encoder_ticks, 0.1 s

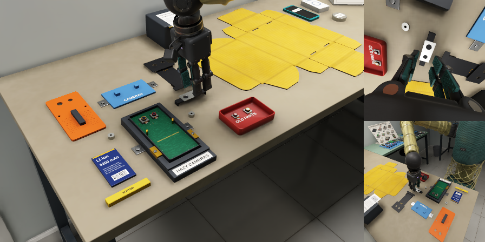R joints 115 20 57 85 -70 -78 -42, 835 -62 43, 2 -17 -98, 99 12 0, 35. Torso joints 469. Base. Camera 205 328 536, 67 -37 -64, -48 -88 1
3361,2274,2698,3012,1257,1157,1570,35,469,0,0,2048

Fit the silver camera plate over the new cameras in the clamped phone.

3358,2273,2694,3014,1255,1163,1573,33,469,0,0,2048
